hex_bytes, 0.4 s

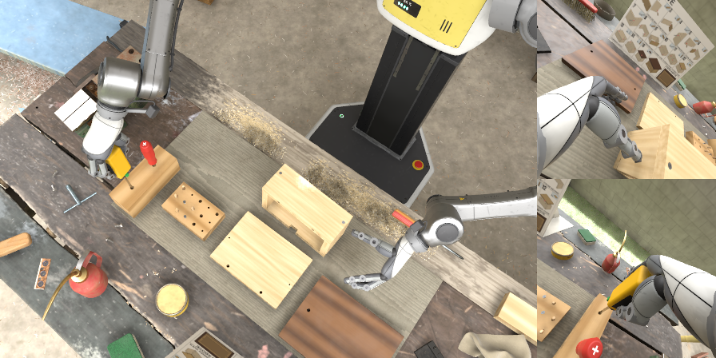R -344 1024 481, 0 100 -2, -57 -1 -82, 35, tips 14 25 133, 27 76 135, 7 76 135, -11 46 61. L 231 1151 288, -87 43 27, 9 -39 91, 103, tips 9 9 133, 25 -108 136, 7 -112 136, -11 -112 131. Base. Camera 2055, 2 92 40, 100 -2 0

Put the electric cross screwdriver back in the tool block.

807800905800800800CE180080080080080080080080080080080080080080080080080080001F800800800800800800800800800800800800800800800
